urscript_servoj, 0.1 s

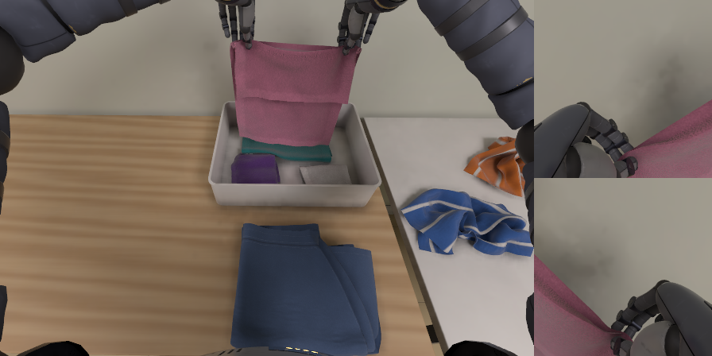R joints 85 34 -57 88 52 -86 39, 668 -176 1154, 16 0 -99, 99 7 15, 2, tips 16 43 122, 22 60 126, 4 60 126, -13 54 122, -27 55 109. L joints 107 19 -89 76 66 -73 56, 683 44 1161, 15 0 -99, -99 8 -15, 2, tips 19 -43 123, 21 -61 126, 4 -59 125, -13 -53 122, -28 -54 109. Torso joints 691. Base. Head 0 53. Camera 125 0 1395, 61 0 -80, 0 -100 0
servoj([1.4853, 0.5966, -0.9967, 1.5426, 0.9062, -1.5024, 0.6857]) # right
rq_move(250) # right
set_thumb([0.016, 0.043, 0.122]) # right
set_index([0.022, 0.060, 0.126]) # right
set_middle([0.004, 0.060, 0.126]) # right
set_ring([-0.013, 0.054, 0.122]) # right
set_little([-0.027, 0.055, 0.109]) # right
servoj([1.8603, 0.3383, -1.5614, 1.3340, 1.1572, -1.2745, 0.9835]) # left
rq_move(250) # left
set_thumb([0.019, -0.043, 0.123]) # left
set_index([0.021, -0.061, 0.126]) # left
set_middle([0.004, -0.059, 0.125]) # left
set_ring([-0.013, -0.053, 0.122]) # left
set_little([-0.028, -0.054, 0.109]) # left
set_torso([0.691])
set_base([0.000, 0.000, 0.0000])
set_head([-0.0011, 0.9200])

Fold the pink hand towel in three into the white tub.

servoj([1.4882, 0.6132, -0.9866, 1.5911, 0.9278, -1.5459, 0.7066]) # right
rq_move(255) # right
set_thumb([0.019, 0.067, 0.110]) # right
set_index([0.020, 0.042, 0.118]) # right
set_middle([0.005, 0.051, 0.121]) # right
set_ring([-0.013, 0.054, 0.121]) # right
servoj([1.8836, 0.3566, -1.5736, 1.3831, 1.1860, -1.2950, 1.0089]) # left
rq_move(255) # left
set_thumb([0.020, -0.067, 0.110]) # left
set_index([0.020, -0.041, 0.119]) # left
set_middle([0.005, -0.051, 0.121]) # left
set_base([0.000, 0.000, 0.0005])
set_head([-0.0011, 0.9221])
